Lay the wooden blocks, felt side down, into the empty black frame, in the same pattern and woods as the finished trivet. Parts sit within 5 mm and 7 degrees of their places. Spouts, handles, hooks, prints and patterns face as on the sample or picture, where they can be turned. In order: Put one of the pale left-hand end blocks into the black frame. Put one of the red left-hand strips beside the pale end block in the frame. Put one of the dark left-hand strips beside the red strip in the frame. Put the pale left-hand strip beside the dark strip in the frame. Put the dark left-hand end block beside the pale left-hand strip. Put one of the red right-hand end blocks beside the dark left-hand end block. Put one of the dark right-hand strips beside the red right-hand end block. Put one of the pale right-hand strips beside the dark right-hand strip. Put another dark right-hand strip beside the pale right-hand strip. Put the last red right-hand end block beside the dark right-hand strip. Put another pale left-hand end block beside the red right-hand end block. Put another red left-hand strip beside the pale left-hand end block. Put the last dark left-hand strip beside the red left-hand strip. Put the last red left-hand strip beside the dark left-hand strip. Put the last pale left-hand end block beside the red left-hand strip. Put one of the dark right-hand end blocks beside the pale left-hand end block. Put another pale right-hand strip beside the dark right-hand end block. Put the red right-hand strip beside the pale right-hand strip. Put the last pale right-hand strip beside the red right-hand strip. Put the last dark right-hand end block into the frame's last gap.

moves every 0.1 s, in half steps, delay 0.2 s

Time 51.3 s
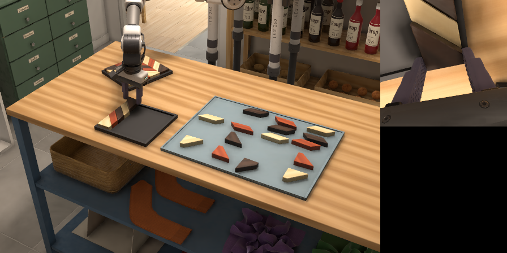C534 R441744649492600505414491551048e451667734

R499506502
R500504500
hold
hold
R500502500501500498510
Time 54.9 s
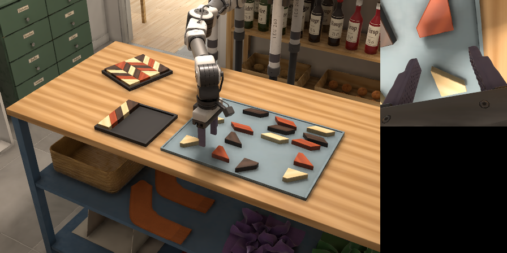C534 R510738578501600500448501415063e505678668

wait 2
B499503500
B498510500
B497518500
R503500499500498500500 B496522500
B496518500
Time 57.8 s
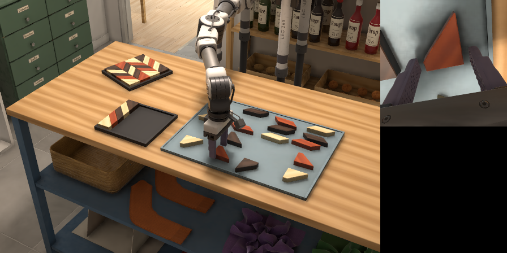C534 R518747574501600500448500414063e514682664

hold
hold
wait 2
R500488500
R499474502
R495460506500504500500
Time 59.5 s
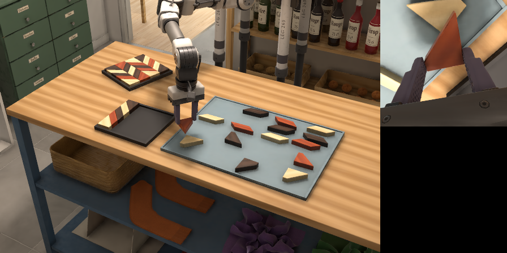C534 R489735603496600498406496465048e478670691

R406502592501562503500
R407504591500562504500
R410508590502562505500
R421514582503556504500
R433518570502546501500
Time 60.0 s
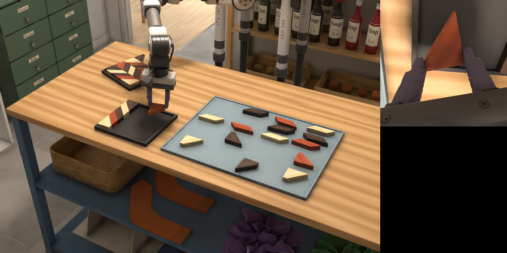C534 R465736628492600501403492522048e465665715

R456518545502530501500
R476512522502516501500
R492506507
hold
hold
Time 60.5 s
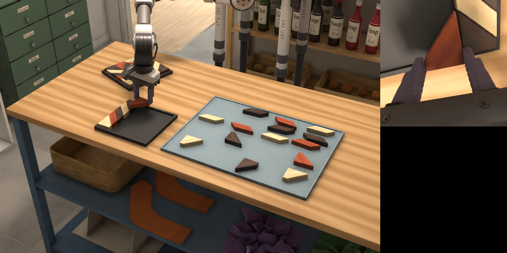C534 R452740641492600505414491550048e461665727

hold
R500502500
R501506503
R501510503
R499512502
R499510502499500502500
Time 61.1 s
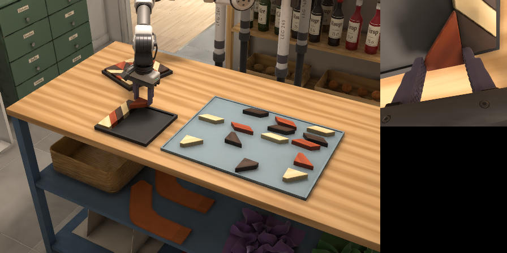C534 R452741642492600505414491550048e461665728

R499510502
R501510503
R501510503
R499510502
R499512502
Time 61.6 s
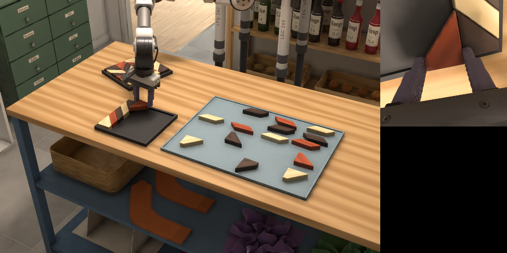C534 R452744643491600505414490550048e460666728

R499512502
R501510503
hold
R500502500
hold
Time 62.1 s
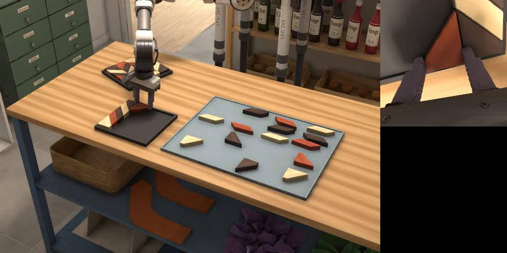C534 R452746643491600505414490550048e460668728

hold
R500502500500500500510
R500502500500500500508
hold
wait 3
R500496500
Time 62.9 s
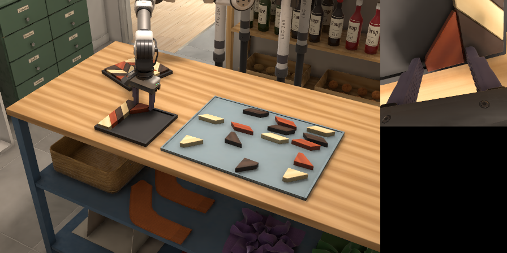C534 R452747643492600505414490550056e460668728

R500486500
R503472499
R512462499500496500500
R533460496499484497482
R563466493499470497500
R591480491499458497500
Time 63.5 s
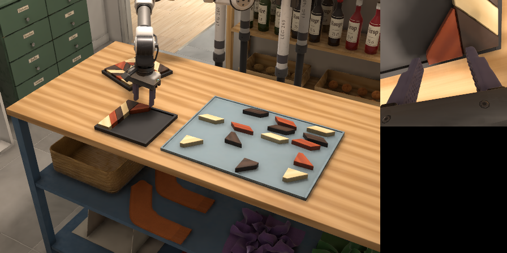C534 R453741643491600505414490549056e460665729

R610492489499450497500
R621498489500446496500
R623500489500444496500
R623500489500444496500
R623500489500444496500
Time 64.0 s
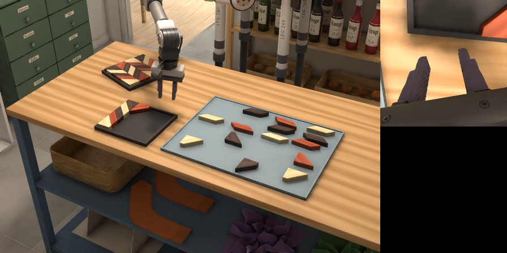C534 R477737640493600501401493513038e462661726

R623500489502444496500
R623500489502444496500
R623500489502444496500
R623500489502444496500
R623502489502444496500
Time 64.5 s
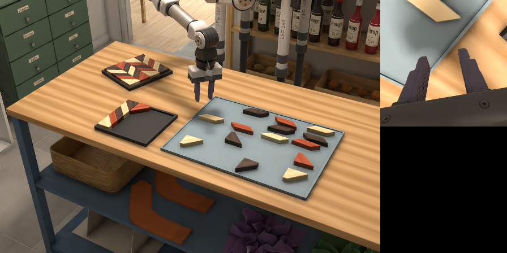C534 R510737636496600498408495461038e466662713

R623508489502444496500
R613512490502448496500
R600516491502454496500
R574516494502466496500
R544516497501480498500
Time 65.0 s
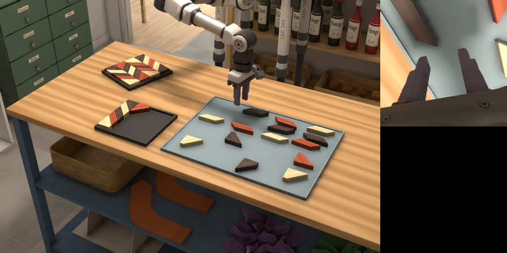C534 R543738633499600499439499421038e477665694

R519510498500490500500
hold
hold
hold
R500500500
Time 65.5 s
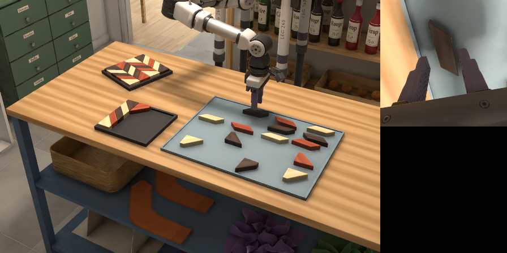C534 R554741631500600500455500411038e483668686

R500502500
R498510499
R496520498
R497524496
R500522500
R500514500
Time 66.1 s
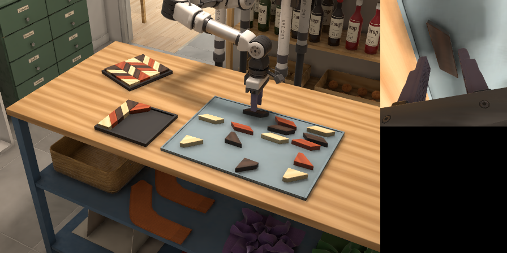C534 R554743631500600499454500411038e483669686

R500508500
R500504500
hold
hold
R500500500500500500475
